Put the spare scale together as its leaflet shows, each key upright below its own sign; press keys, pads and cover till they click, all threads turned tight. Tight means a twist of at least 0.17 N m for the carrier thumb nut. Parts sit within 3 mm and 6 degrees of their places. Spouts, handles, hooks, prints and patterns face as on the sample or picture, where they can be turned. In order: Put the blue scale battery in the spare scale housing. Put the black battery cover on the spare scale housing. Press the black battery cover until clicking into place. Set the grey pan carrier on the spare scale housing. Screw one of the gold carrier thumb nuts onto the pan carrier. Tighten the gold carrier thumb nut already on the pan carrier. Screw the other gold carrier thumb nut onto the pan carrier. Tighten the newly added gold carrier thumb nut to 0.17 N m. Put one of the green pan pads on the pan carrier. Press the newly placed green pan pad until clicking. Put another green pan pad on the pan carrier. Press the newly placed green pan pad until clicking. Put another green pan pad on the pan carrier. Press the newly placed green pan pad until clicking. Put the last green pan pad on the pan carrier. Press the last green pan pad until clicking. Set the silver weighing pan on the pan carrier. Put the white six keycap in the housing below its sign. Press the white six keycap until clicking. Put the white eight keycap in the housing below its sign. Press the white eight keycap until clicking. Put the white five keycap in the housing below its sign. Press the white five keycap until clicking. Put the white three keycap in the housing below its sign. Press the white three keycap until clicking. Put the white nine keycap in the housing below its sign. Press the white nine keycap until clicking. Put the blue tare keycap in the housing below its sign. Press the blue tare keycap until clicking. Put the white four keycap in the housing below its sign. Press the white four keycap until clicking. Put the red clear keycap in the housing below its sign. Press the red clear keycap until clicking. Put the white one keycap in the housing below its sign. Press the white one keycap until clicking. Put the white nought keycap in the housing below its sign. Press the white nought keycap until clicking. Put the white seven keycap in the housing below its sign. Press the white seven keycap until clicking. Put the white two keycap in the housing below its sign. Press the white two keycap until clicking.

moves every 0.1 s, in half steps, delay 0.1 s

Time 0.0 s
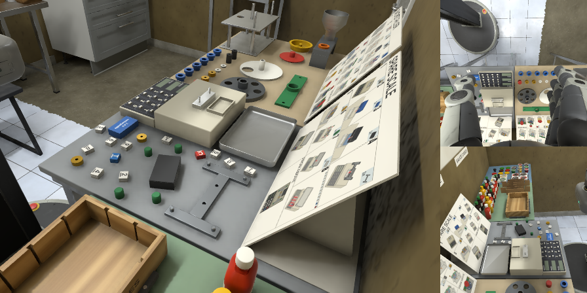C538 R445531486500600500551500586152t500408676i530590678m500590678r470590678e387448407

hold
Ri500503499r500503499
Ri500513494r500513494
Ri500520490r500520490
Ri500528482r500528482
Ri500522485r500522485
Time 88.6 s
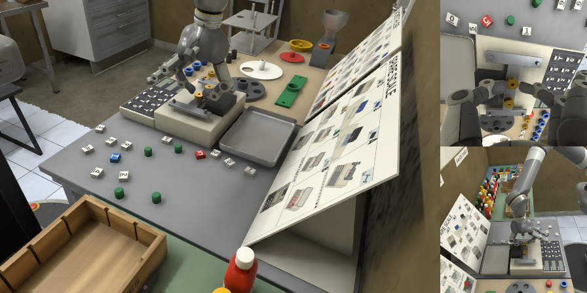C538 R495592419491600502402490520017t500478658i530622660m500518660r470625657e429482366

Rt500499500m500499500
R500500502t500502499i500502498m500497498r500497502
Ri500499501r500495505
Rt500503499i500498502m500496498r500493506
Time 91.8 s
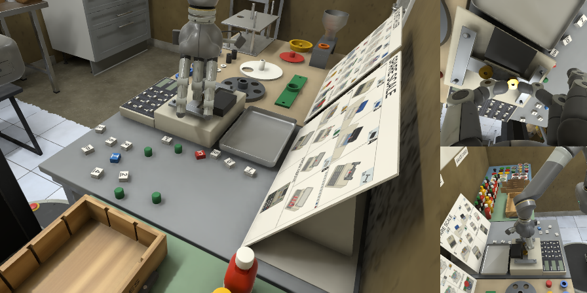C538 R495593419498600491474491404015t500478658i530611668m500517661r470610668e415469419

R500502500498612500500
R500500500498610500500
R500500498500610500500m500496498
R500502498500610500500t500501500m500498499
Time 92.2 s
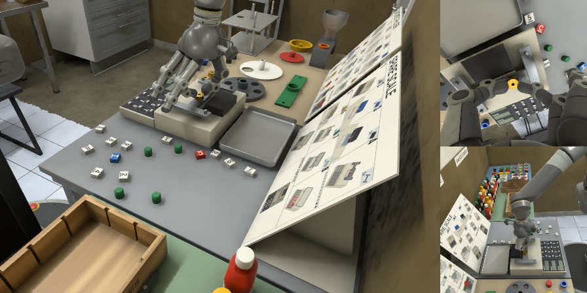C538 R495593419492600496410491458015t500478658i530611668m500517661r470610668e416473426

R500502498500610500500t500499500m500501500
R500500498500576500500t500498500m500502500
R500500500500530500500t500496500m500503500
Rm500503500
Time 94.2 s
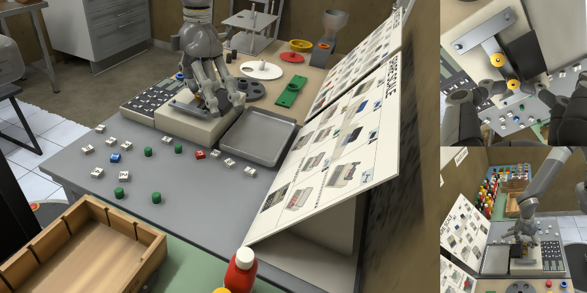C538 R495593419507600493570490429023t500476658i530625657m500522660r470624657e414464407

R500500498500400500500
R500498500500402500500
R498500500502404500500
R498500498502404502500
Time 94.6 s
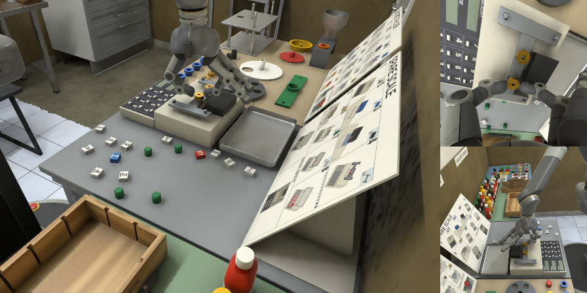C538 R495593419510599499599490499023t500476658i530625657m500522660r470624657e414462397

R500500498500402502500
R502500500500402500500
R500500500502404500500
R498500498502404500500
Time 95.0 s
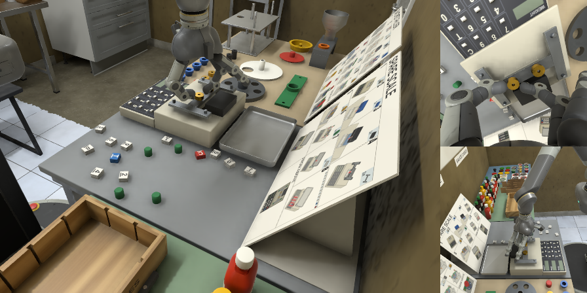C538 R495593419507600506573491567023t500476658i530625657m500522660r470624657e417464387

R500500498500402500500
R502500500500402500500
R500502500500404500500
R500500500500404500500
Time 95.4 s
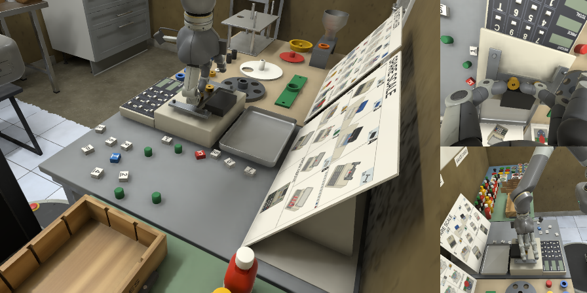C538 R495593419501600509508491599023t500476658i530625657m500522660r470624657e420469378

R500500500500402500500
R500500500500402500500
R500500500500402502500
R500502500500400502500e524538466
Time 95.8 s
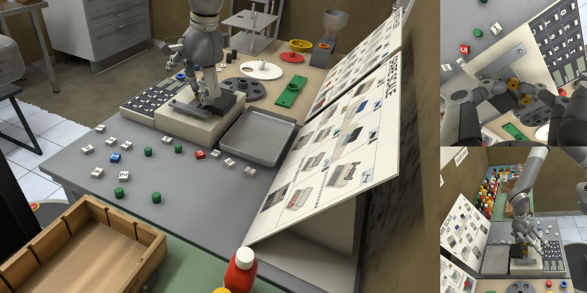C538 R495593419494600507438491578023t500476658i530625657m500522660r470624657e425474373

R500502502500396500500t500505500m500495500e529558438
R500502500500392500500e531574424
R500498500500416500500t500500499m500495500e526564444
R500500502500460500500t500499500m500495500
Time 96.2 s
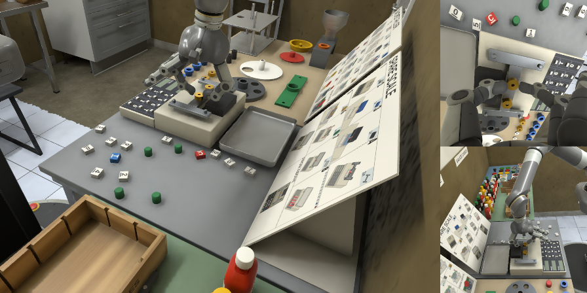C538 R495593419491600501401491510016t500478658i530625657m500518660r470624657e431488360

Rt500500499m500499499
Rt500502499i500496503m500497498r500496504
Ri500494505m500498498r500494505
R500500500500526500500i500493506m500497499r500493506e493482515
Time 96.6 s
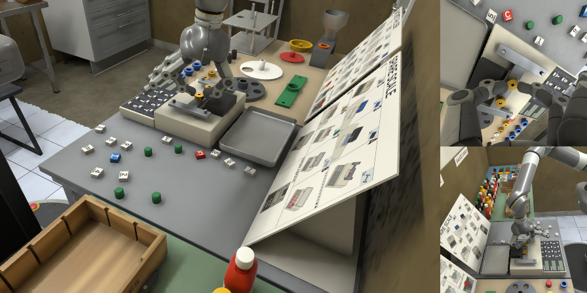C538 R495593419491600500400491500016t500478657i530623659m500517660r470623658e431488359

R498500502500572500500t500502500i500492506r500494505e480448545
R498500502500600500500i500493506r500493505e472430570
R500500500500606500500r500495504e468432578
R500500500500604500500i500496503e474452558
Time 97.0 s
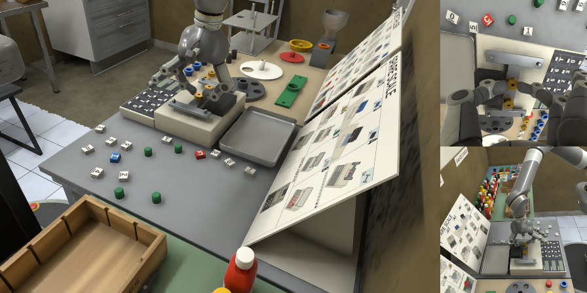C538 R495593419492600505416491553016t500478658i530615665m500517660r470615665e426476372

R500500498500602500500i500502498r500497502
R500500498500600500500r500499500
R498500498500600500500i500501499
R498500500500598500500i500497502r500499500
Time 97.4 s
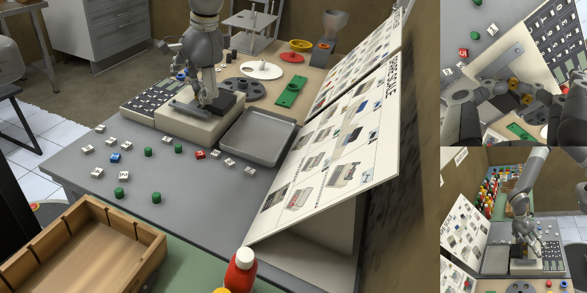C538 R495593419498600509478491597016t500478658i530615665m500517661r470611667e421469379

R498500500500596500500
R498500500500596500500
R498500500500596500500
R498502500500596500500
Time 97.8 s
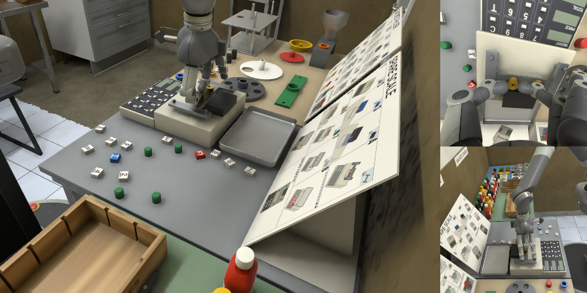C538 R495593419505600508550490586016t500478658i530612667m500518661r470610668e417465386

R498502500500598500500
R498500500500598500500
R500500500500596500500
R500502500500596500500
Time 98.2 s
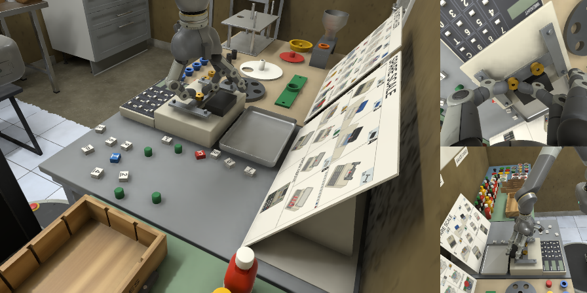C538 R495593419509600503595490528016t500479658i530612667m500518661r470610668e414463396

R498502500500596500500
R498502500500598502500
R498502500500600502500
R498502500498602500500
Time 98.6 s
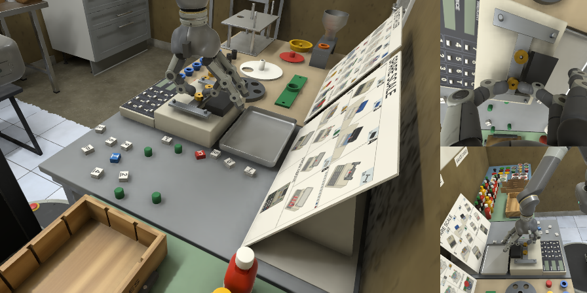C538 R495593419508600496589491455016t500479658i530612667m500518661r470610668e413464406

R498500500498608500500
R500502500500612500500
R500502500500610500500
R500502500500610500500i500499501m500496498
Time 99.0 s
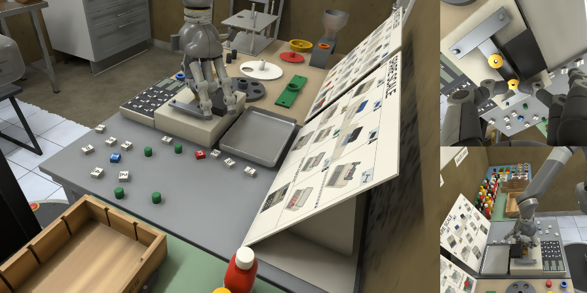C538 R495593419502600491527491404016t500478658i530612667m500518661r470610668e414467416

R500502500498612500500
R500502500498612500500
R500502498500610500500
R502502498500610500500i500501499
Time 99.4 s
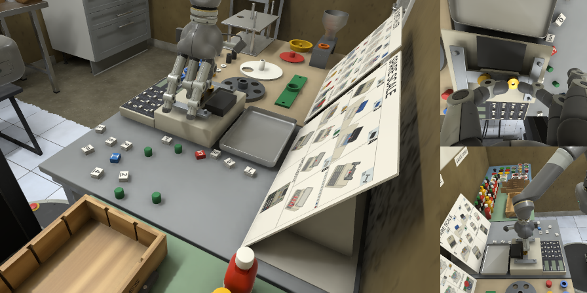C538 R495593419495600492445491417016t500478658i530611668m500517661r470610668e415471424

R500502498500612502500
R500502498500612502500t500501500i500501500m500498499
R500502498500612500500t500501500i500500501m500499500
R500502498498590500500t500499500m500501500
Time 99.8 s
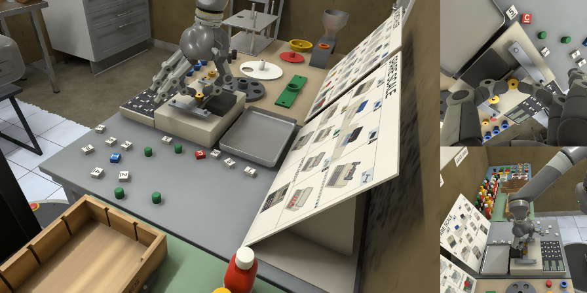C538 R495593419490600499401490488016t500478658i530613667m500517660r470610668e416475429

R500502498500544500500t500497500m500503500
R500500500500510500500t500496500m500504500
R498500500t500497500
Rt500499500i500503497m500503500r500505497
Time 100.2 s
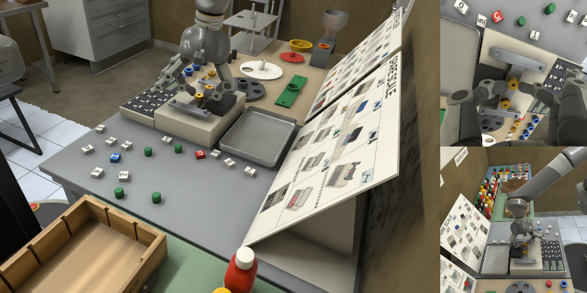C538 R495593419491600502402491519021t500476658i530609669m500520661r470610668e416476431

R500500500500478500500i500505496r500509494
R500500500500432500500i500513489r500510492
R500498500500398500500i500515489r500509493
R500498500500388500500r500506495
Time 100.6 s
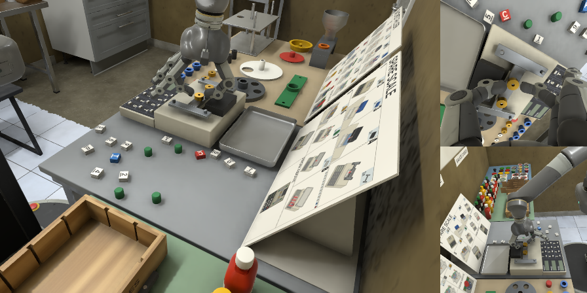C538 R495593419491600499402491484024t500475658i530612667m500523661r470619662e416474428

R500500500500388500500i500506495r500504497
R500500500500388500500i500505496m500499500
R498500500500388500500r500501499
R495502503500388502500
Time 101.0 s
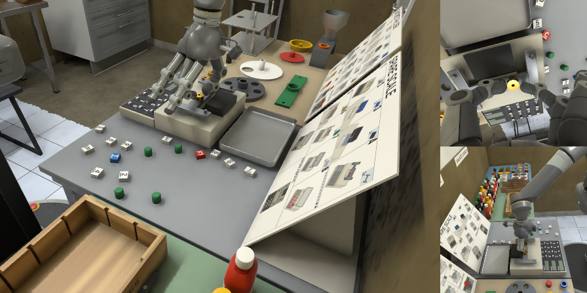C538 R495593419495600492448491415024t500475658i530623658m500522661r470624657e415470422

R498504502500388500500
R498504500500388500500t500501500
R498498498500388500500i500502498
R500498498500388500500
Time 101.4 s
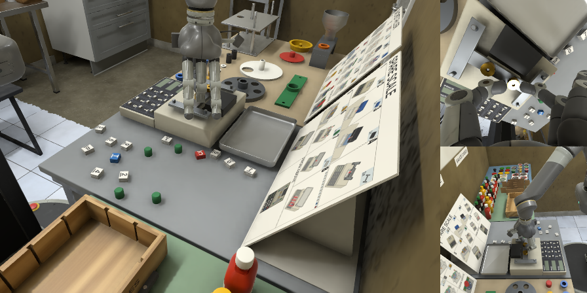C538 R495593419503600491532491406023t500476658i530623659m500522660r470624657e414466414

R500500498500390500500
R498500500500394500500
R498498500500398500500
R500498500500400500500
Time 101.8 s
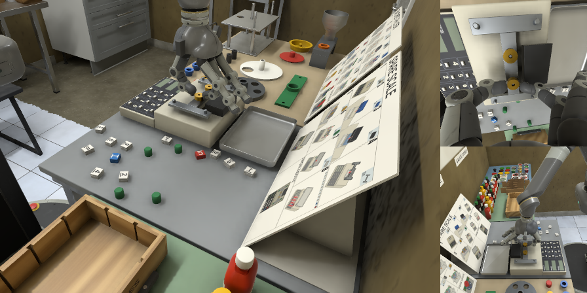C538 R495593419509600496591490461022t500476658i530623659m500522660r470624657e413463404

R500500498502404500500
R500502498502404500500
R500500498500402500500
R500500500500402500500
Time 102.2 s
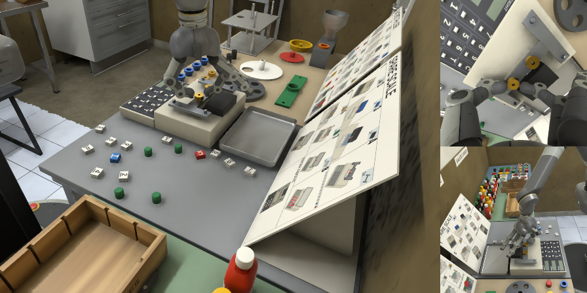C538 R495593419509600503593490534022t500476658i530623659m500522660r470624657e415463393

R500500500500404500500
R500500498500404500500
R500500500502402502500
R500500500502402502500
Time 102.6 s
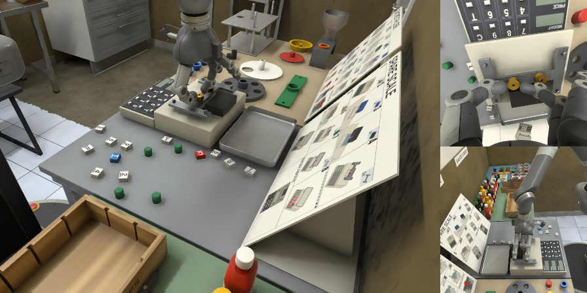C538 R495593419505600508544491589022t500476658i530623659m500522660r470624657e418466383

R500500500500404500500
R500500500500402500500
R500502500500402500500
R502500500500400500500
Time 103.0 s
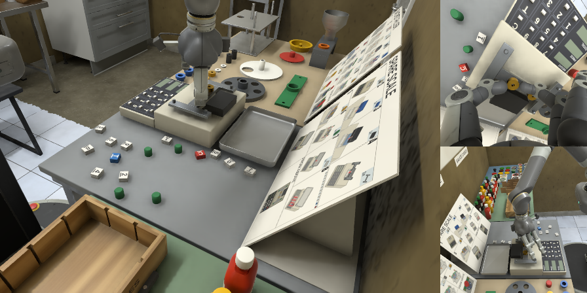C538 R495593419497600509471491595022t500476658i530623659m500522660r470624657e423471376

R500500500500398500500
R498500500500398500500
R500502500500396500500t500505500i500502498m500494500e522536465
R500502502500392500500e531560436
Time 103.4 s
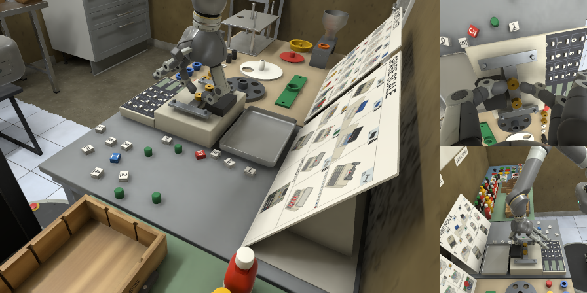C538 R495593419492600505412491547022t500476658i530623659m500522660r470624657e427478371

R500500500500408500500t500499500e527564436
R500500500500452500500t500498500
Rt500501499i500501499m500497498r500498502
Ri500499501m500497498r500494505
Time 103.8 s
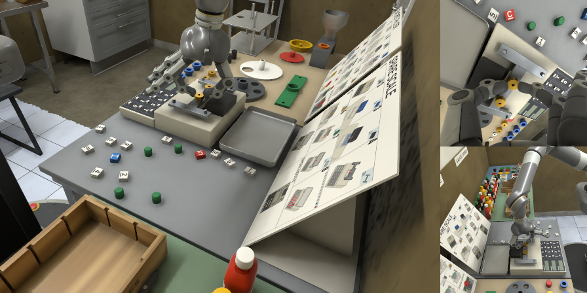C538 R495593419491600500401491495017t500477658i530622660m500517661r470624657e430486362

R500502500500500500500t500503499i500497502m500496498r500493506
Ri500497502r500492506
Ri500497502r500493506
R500500500500516500500i500495504r500494505
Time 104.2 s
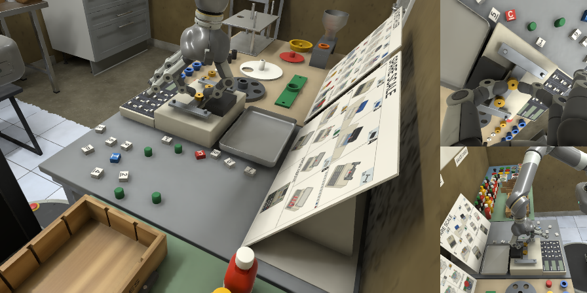C538 R495593419491600500401491495016t500478658i530618663m500517660r470617663e430486363

R500500500500556500500i500493505r500495503e491478517
R498500502500588502500i500494504r500500499e482452546
R498502502500600502500i500497502r500501499e474440569
R500500500500602500500i500499501r500499500e472446566
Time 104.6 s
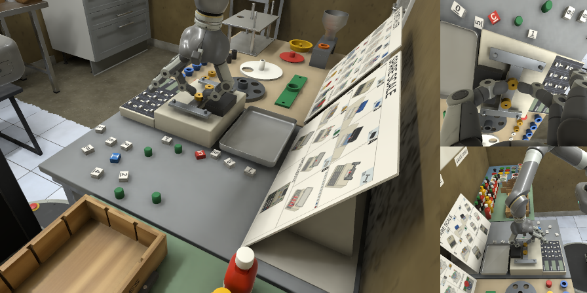C538 R495593419491599504410490542016t500478658i530611667m500517660r470612667e427477371

R500500500500602498500
R500500500500600500500
R500500498500600500500
R500500498500600500500
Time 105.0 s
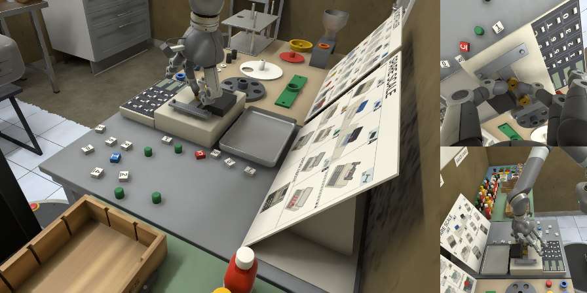C538 R495593419497600509465490593016t500478658i530611668m500517660r470610668e422470378

R500500500500598500500
R500500500500598500500
R500500500500598500500
R500500500500600500500
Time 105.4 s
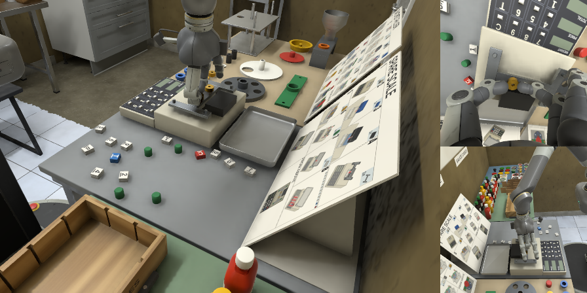C538 R495593420504600509539490591016t500478658i530611668m500517660r470610667e418465386

R500500498500600500500
R498500498500598500500
R498500500500598500500
R498500500500598502500
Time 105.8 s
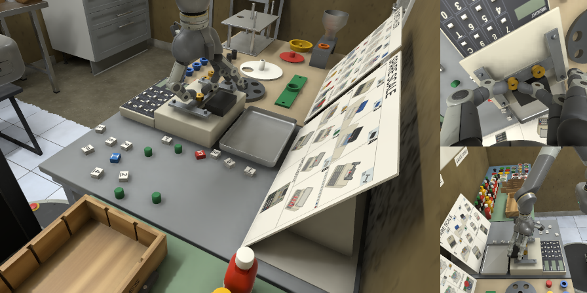C538 R495593419509599504592490538016t500478658i530611668m500517661r470610667e415463396

R498500500500600502500
R498500500500600500500i500500499
R498500500498600500500
R498500500498602500500i500499500
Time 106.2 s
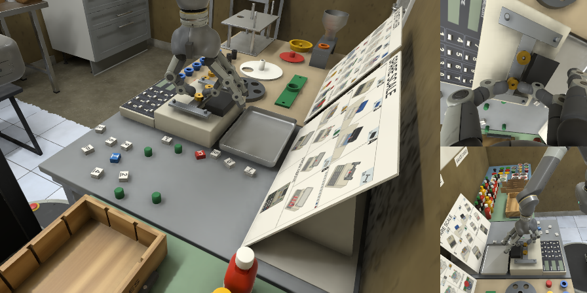C538 R495593419509600497593491464016t500478658i530610668m500517661r470610667e413463406

R500500500500606500500
R500500500500608500500
R500500500500610500500
R500500500498612500500
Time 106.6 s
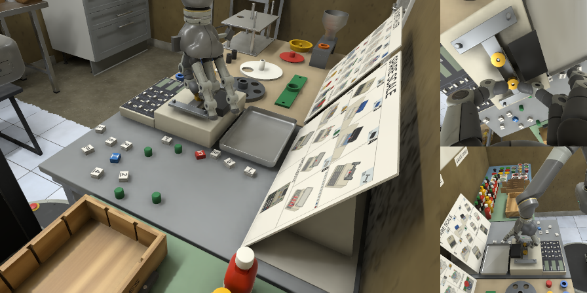C538 R495593419503600492536491407016t500478658i530610668m500517661r470610667e414467416

R500500500498612500500
R500500500500614500500
R500500500500614500500
R502502498498614500500
